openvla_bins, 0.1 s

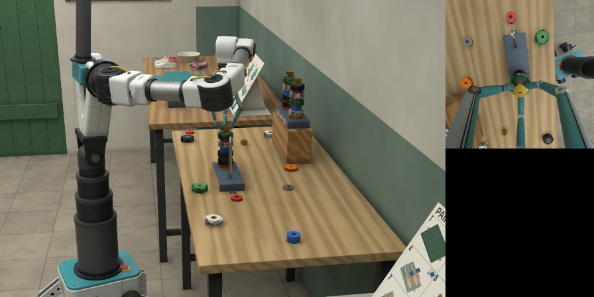R 11 -85 2342, -1 94 35, -87 -18 46, 29, tips 0 -21 199, 19 9 200, -15 12 199. Base. Camera 917, 0 -94 -34

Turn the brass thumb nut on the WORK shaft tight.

137 128 125 128 126 127 65 128 124 128 132 131 128 122 130 128 128 128 128
